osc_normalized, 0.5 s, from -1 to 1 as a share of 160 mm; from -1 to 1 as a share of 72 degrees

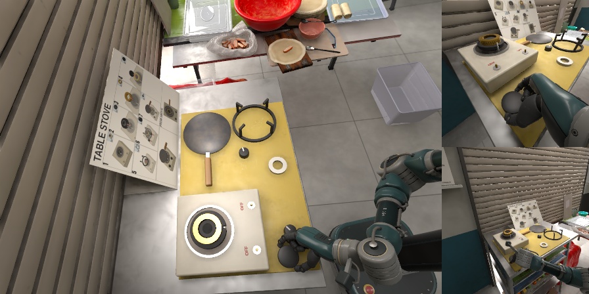R 529 -90 876, 56 23 -80, 37 -93 0, 36, tips 15 12 124, 15 82 125, 6 43 74, -10 40 66, -22 39 60. Base. Camera 638 -76 1622, 1 -47 -88, -97 19 -12

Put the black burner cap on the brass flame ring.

[0.000, 0.000, 0.000, 0.000, 0.000, 0.000, 0.63, 0.007, 0.104, -0.019, 0.014, -0.129, -0.019, 0.000, 0.002, -0.043, 0.001, 0.001, -0.042, 0.004, 0.000, -0.035, 0.000, 0.000, 0.000]
